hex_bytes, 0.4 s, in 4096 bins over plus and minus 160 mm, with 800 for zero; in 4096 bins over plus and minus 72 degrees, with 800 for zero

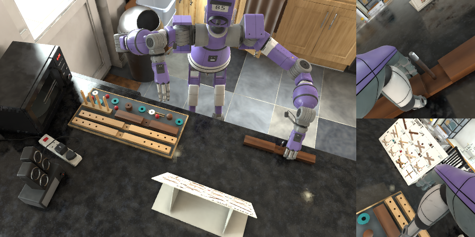R -55 1043 882, 0 100 0, 18 0 -98, 96, tips 15 -12 123, 21 106 124, 4 106 125, -13 107 122. L 566 1326 709, 0 100 0, 34 0 94, 39, tips 15 -20 124, 21 -74 125, 4 -74 125, -13 -74 122. Base. Camera 1345, 1 82 57, 100 -1 0

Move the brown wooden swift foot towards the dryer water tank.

8008008008008008000008008008008008008008008008008008008008207F05B87FD8017E8C0A800800800800800800800800800800800800800800800
